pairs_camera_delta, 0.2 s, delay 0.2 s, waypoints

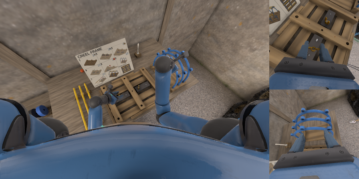R 247 -158 604, 53 -21 82, 57 81 -16, 66. L -119 41 733, 46 -15 88, 76 58 -30, 39. Base. Head 0 63. Camera 774, 0 -45 -89

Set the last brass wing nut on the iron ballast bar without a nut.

R: position x=-1 y=+0 z=+0 rotation rx=-0.4 ry=-0.2 rz=+0.0 | L: position x=+0 y=+0 z=+0 grip=-38 | base forward=+48 left=-54 turn_left=+11.6 | head pan=-0.1 tilt=+0.0
